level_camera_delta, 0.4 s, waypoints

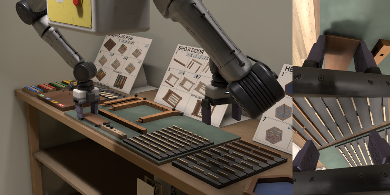R 230 428 1295, 0 100 0, -93 0 -36, 94. L -245 548 1724, 0 100 0, 80 0 60, 54. Base. Camera 581, 0 27 96, 100 1 0

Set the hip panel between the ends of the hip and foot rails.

R500500500501499500500 L498472502500495500490 B500500500
